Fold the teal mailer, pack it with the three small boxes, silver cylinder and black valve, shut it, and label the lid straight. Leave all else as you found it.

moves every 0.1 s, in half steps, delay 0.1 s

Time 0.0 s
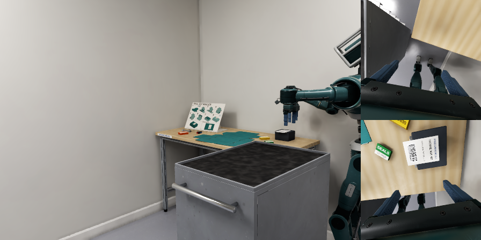C508 R722588815500600500569500572110e788562797 L679578719501600500569499572110e650526649

hold
R491504495 L505500487494500499500
R475510486e488490501 L513502467485502493500
R462516478e480482504 L526506433473504487500
R457518476e476482502 L538508396458504480500
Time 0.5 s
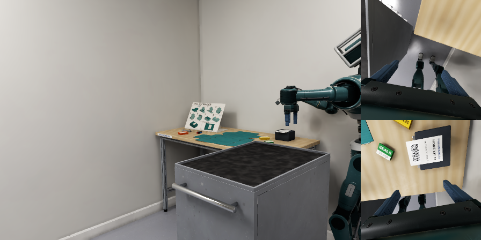C508 R717590813501600500569500572110e786560797 L682578712505599490570503571110e650526648

R457518476e474486499 L545508371445504475500
R457518474e472484497 L551506362439506474500e502496476
R457518474e469488493 L552504358437508472500e502480478
R457518476 L552500358437506472500
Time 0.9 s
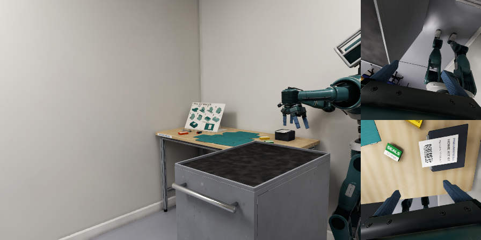C508 R709593808501600500569499572110e781557797 L691580687519588455574517565110e650527643

R457518476 L551498362439506472500
R460516478e479502486 L547498369441506474500e503484486
R470512485e475500486 L540496394452504479500e501478494
L527494427464502485500e501500492
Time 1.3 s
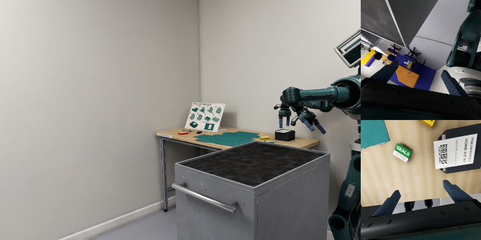C508 R700597803500600500569500572110e773557794 L702580657531553421582528551110e651524638

R498502498 L516498458479502490500
hold
L502500498
hold
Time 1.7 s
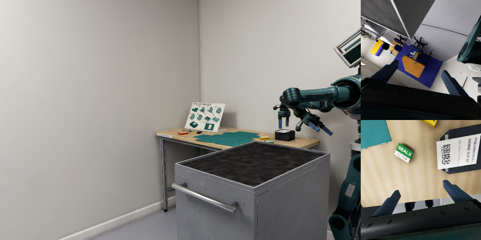C508 R700597803500600500569500572110e772557793 L704579651532544416583529547110e651526637

hold
R500498500 L495500509506500503500
R500494498 L486502525515498507500
R500486496 L473504553527496513500
R499478494 L458504581542496520500
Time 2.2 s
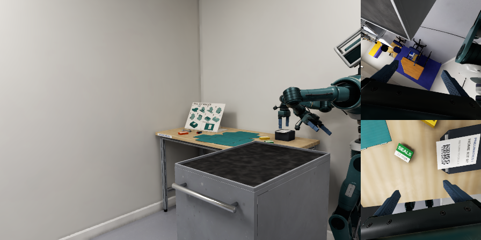C508 R700597803500600500569500572110e772557793 L702580655531551420582528550110e651524637

R499472492 L446502602553496525500e500468502
R501466492 L439502615559494526500e502466502
R501462490e499472512 L437502619561494528500e502472498
R501462490e502462516 L436500621563494528500e504480496
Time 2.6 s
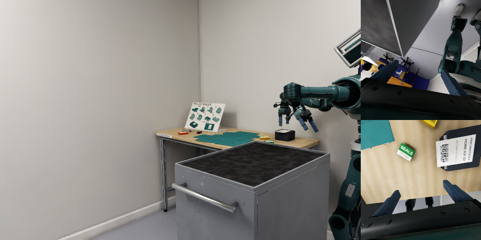C508 R700591801500600500569500572110e772555794 L692580674523579443576522561110e651519637

R501464492e501464514 L437498619561494528500e502486496
R501472492e499474510 L439496613559494526500e502492496
R499478494e499478508 L451496593548496521500
R500486496e499482506 L464496566534496517500
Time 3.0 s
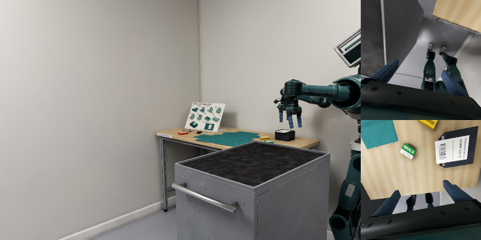C508 R700584799500600500569500572110e772548797 L679580699507598483571507571110e651516637

R500492498 L479498536519498510500
hold
hold
hold
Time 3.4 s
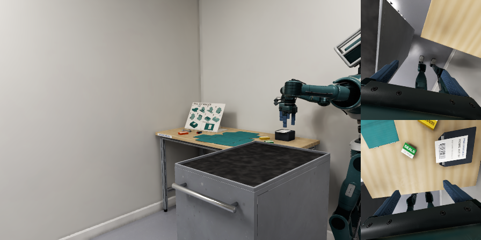C508 R700582799500600500569500572110e772546797 L674579708500600500569501572110e651516637

hold
hold
L502502500
hold
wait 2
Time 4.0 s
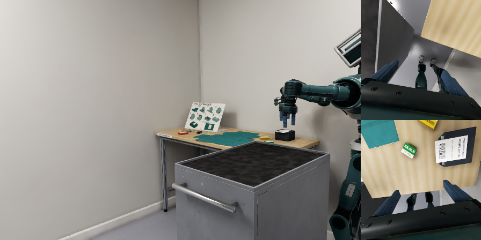C508 R700582799500600500569500572110e772546797 L674579708500600500569500572110e651516637

B497500500
B489501500
B479503500
L502498496502500500500 B468505500
R502496496 L502498496 B458506500
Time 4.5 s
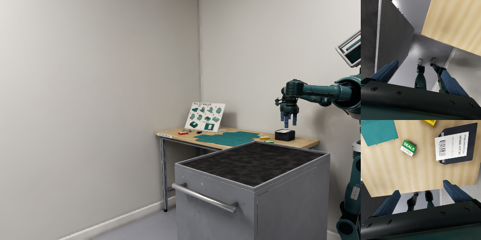C508 R703582795500600500569500572110e777546791 L678579704500600499569500572110e656516630

B449507500
B442508499
B437509499
B434509499
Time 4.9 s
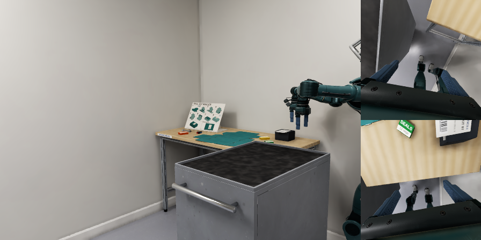C508 R715582779500600500569500572110e788546778 L689579689500600500569500572110e667516617

B433509500
B433509500
B434509500
B437509499
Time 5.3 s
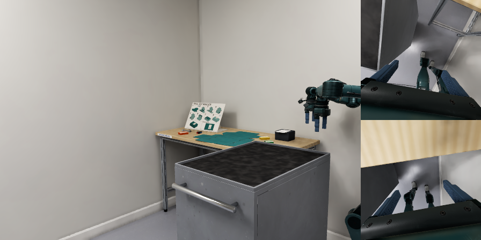C508 R733582757500600500570500572110e805546755 L707579666500600500569500572110e685516594

B443508499
B450507500
B458506500
B467505500
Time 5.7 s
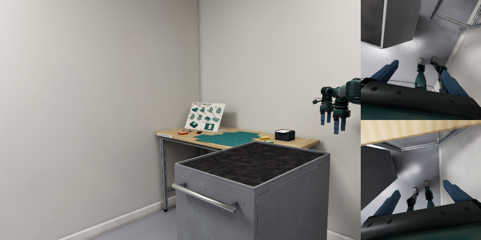C508 R749581737500600500570500572110e821546736 L723579646500600500569500572110e700516575

B478503500
B489501500
hold
B501502500
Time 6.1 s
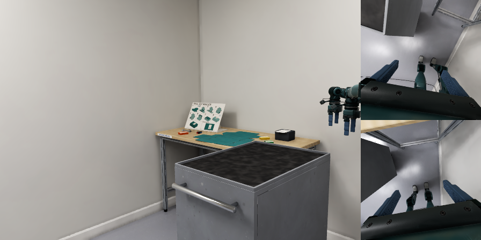C508 R756581729500600500570500572110e828546727 L730579638500600501569500572110e706516567

B500504500
B499506500
B499507500
B499509500
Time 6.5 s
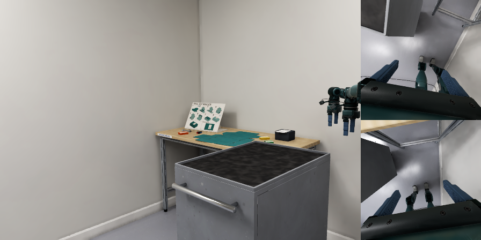C508 R754582728500600500570500572110e827546726 L728579637500600500569500572110e705516566

B499510500
B499512500
B499514500
B499516500
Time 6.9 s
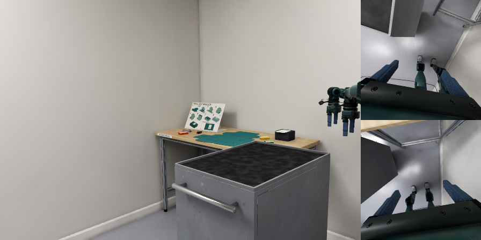C508 R752582725500600500570500572110e824546723 L726579634500600500569500572110e703516563

B499517500
B498519500
B498520500
B498522500
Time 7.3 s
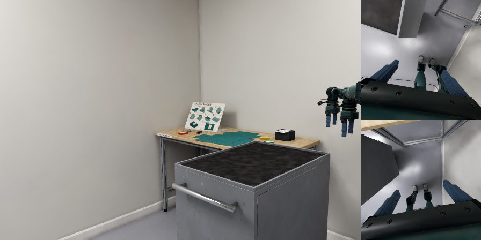C508 R746582719500600500570500572110e818546716 L720579628500600500569500572110e697516555

B499523501
B499525501
R500500500 B498526500
B498528500
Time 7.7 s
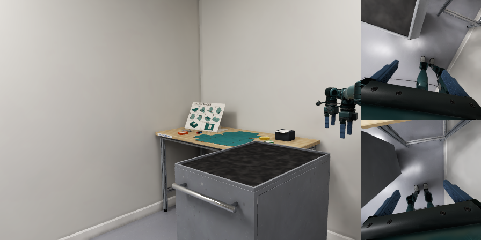C508 R740582711500600500570500572110e811546708 L714579620500600500569500572110e690516547

B498529500
B498530500
B498531500
B498532500
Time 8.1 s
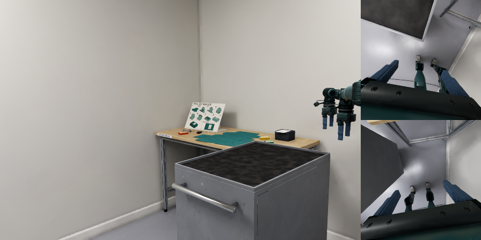C508 R733582702500600500570500572110e805546701 L707579612500600500569500572110e684516540

B498534500
B497535500
B497536501
B497536501
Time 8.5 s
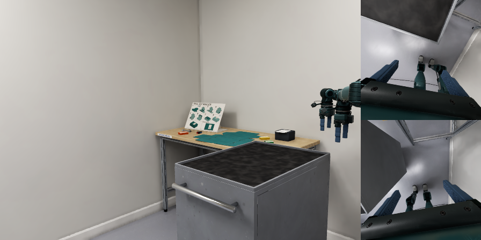C508 R722582690500600500570500572110e793546687 L696579599500600500569500572110e672516526

B498537500
B498538500
B497539500
B497540500
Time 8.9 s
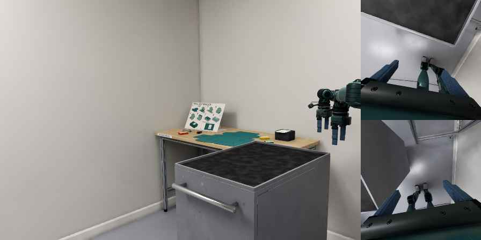C508 R713582679500600500569500572110e785546678 L687579589500600500569500572110e665516517

B497540500
B497540501
B497541501
B498542500
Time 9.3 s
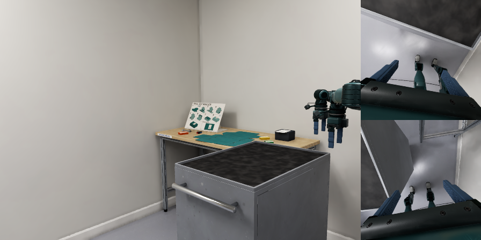C508 R702582666500600500569500572110e774546665 L676579575500600500569500572110e654516504

B498542500
B497542500
B497542500
B497542500
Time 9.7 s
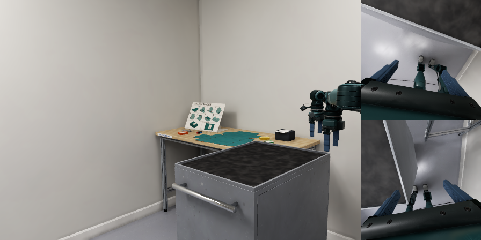C508 R689582651500600500569500572110e760546647 L663579560500600500569500572110e639516486

B497542500
B497542501
B497542501
B497542500
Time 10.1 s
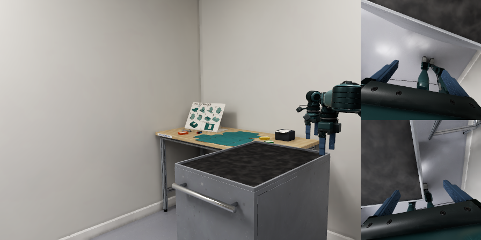C508 R679582639500600500569500572110e751546637 L653579548500600500569500572110e631516476

B497541500
B497541500
B497540500
B497540500
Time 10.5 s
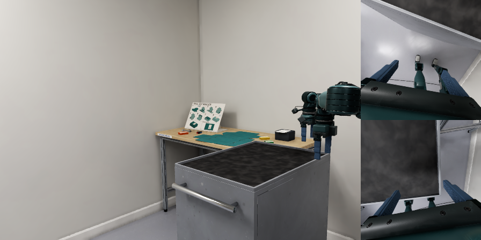C508 R668582625500600500569500572110e740546623 L642579534500600500569500572110e620516462

B498539501
B498539501
B497538500
B497538500
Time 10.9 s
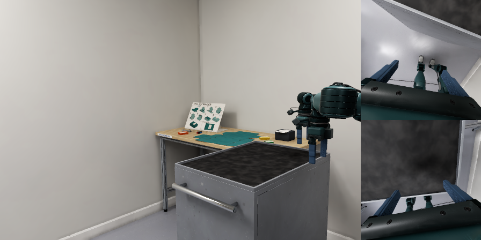C508 R655582610500600500569500572110e726546607 L630579519500600500569500572110e606516446

B498537500
B498535500
B498534500
B497533500
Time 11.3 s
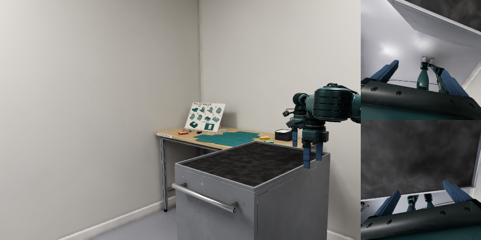C508 R647582600500600500569500572110e719546599 L621579509500600500569500572110e599516437

B497533500
B498531500
B498530501
B498529501
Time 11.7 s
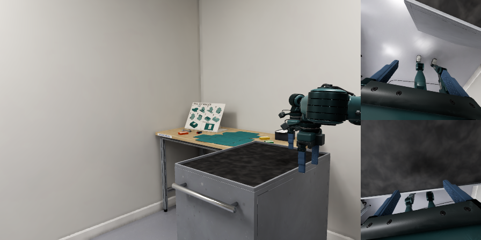C508 R638582589500600500569500572110e710546588 L612579498500600500569500572110e590516426

B498528500
B498526500
B498524500
B499523500
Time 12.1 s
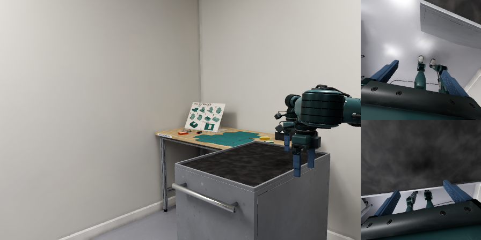C508 R630582580500600500569500572110e702546579 L605579489500600500569500573110e583516417

B499522500
B499520500
B499518500
B499517500
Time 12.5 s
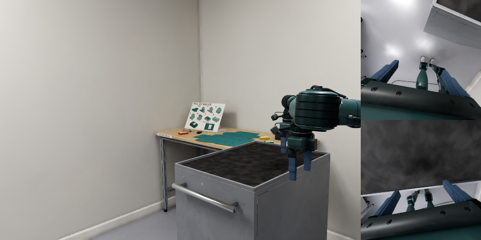C508 R624582573500600500569500572110e696546572 L599579482500600500569500573110e577516410

B499516500
B499514500
B499512500
B499510500
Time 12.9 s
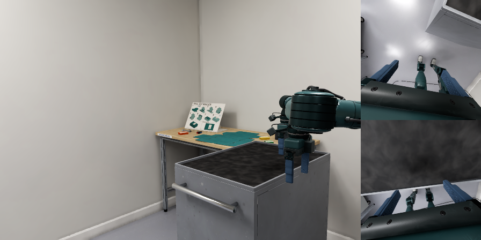C508 R619582567500600500569500572110e691546565 L594579476500600500569500573110e571516404

B499508500
B499506500
B500505500
B500504500
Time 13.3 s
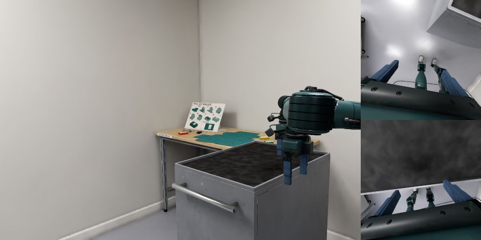C508 R617582565500600500569500572110e690546563 L592579474500600500569500573110e570516402

hold
hold
hold
hold
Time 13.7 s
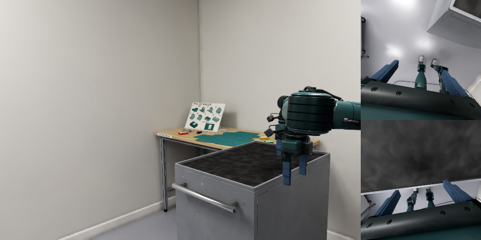C508 R617582564500600500569500572110e689546563 L592579473500600500569500573110e569516401

hold
hold
B500501500
B501503500
B502505499
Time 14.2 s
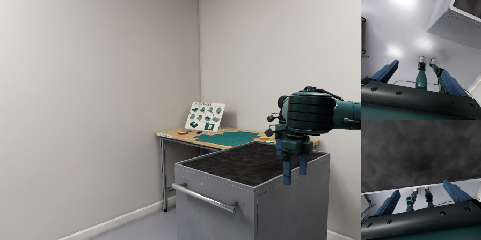C508 R617582564500600500569500572110e689546563 L592579473500600500569500573110e569516401

B502508499
B503511498
B503513498
B504515498
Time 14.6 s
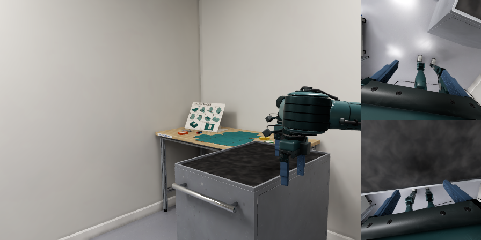C508 R614582562500600500569500572110e687546561 L589579472500600500569500572110e566516400

B505517498
B506520497
B506522496
B506524496
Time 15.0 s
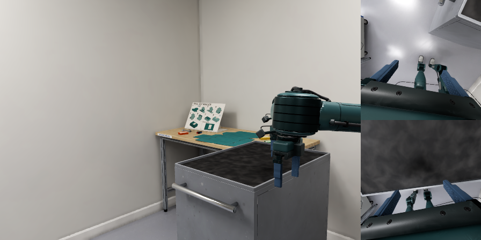C508 R609582559500600500570500572110e681546557 L583579469500600500570500572110e560516397

B507526496
B508528496
B508530496
B508531496
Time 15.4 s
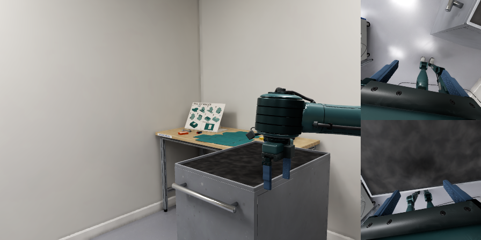C508 R601582554500600500571500571110e673546552 L573579464500600500570500571110e549516393

B509533495
B510534495
B510536495
B510537495
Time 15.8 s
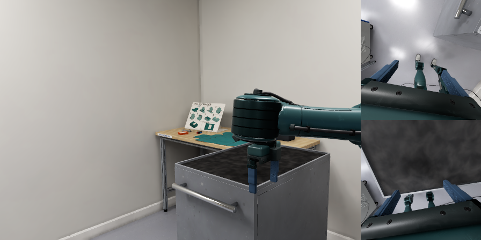C508 R590582548500600500572500570110e662546544 L561579458500600500571500570110e536516387

B510538494
B511538494
B511539494
B511540495
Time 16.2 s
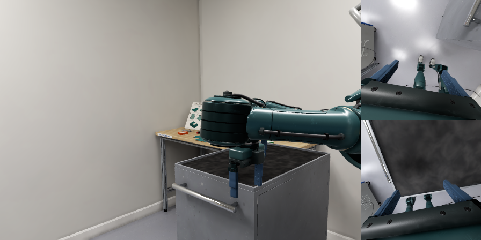C508 R576582541500600500573500568110e646546534 L545579451500600500573500569110e517516380

B511541494
B512542494
B512542494
B511541494
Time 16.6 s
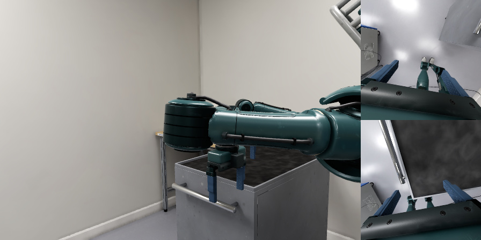C508 R561582533500600500574500567110e632546526 L530579444500600500574500567110e500516374

B511541494
B511541494
B511540494
B511540494
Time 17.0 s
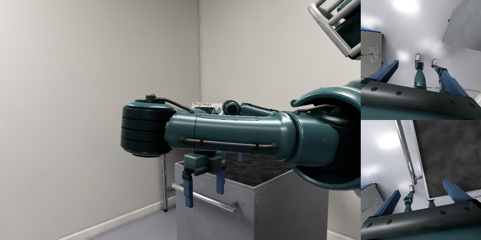C508 R549582527500600500575500566110e621546520 L516579439500600500575500566110e488516369

B511539494
B511538495
B511537495
B510536495
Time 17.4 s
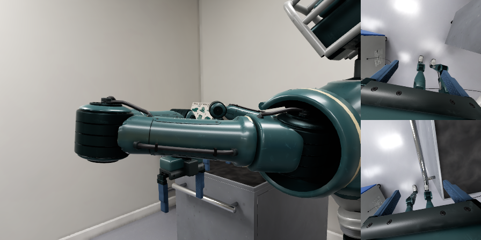C508 R536582521500600500576500565110e607546512 L501579433500600500576500565110e471516364

B509535495
B509534495
B509532495
B509530495
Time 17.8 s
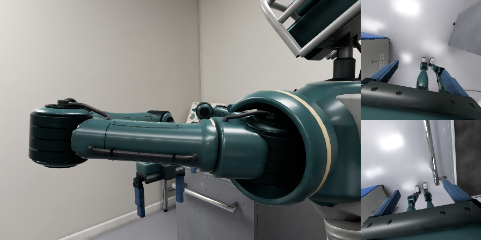C508 R524582515500600500577500564110e595546505 L488579428500600500577500564110e457516359

B508528496
B507527496
B506525497
B506523497
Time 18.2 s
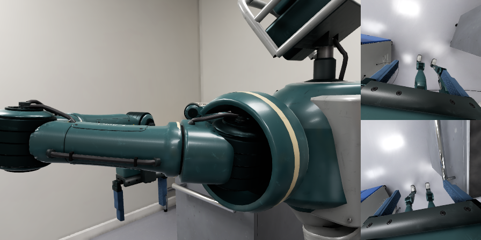C508 R512582510500600500578500563110e583546499 L475579424500600500578500563110e442516355

B506520497
B505518497
B504516498
B504514498
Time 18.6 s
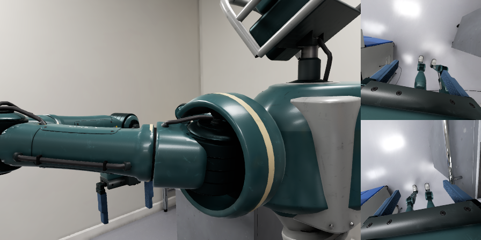C508 R506582508500600500579500562110e577546496 L468579421500600500578500562110e436516353

B503511498
B503509499
B502506499
B501504499
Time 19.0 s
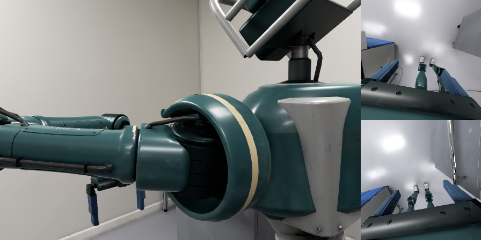C508 R502582506500600500579500562110e573546494 L463579420500600500579500562110e431516352

hold
B502501500
B506502499
B510504497
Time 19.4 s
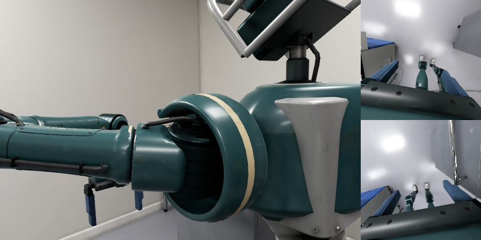C508 R501581506500600500579500561110e572546494 L463579420500600500579500562110e429516352

B514505496
B518507495
B522508494
B526510492
